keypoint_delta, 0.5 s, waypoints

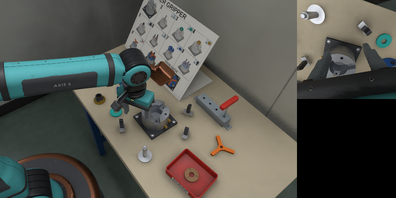R -38 728 504, 1 100 -1, -91 1 42, 68. Camera 840, 0 79 62, 100 0 0

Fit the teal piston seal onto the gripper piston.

R418545578498501502498500502
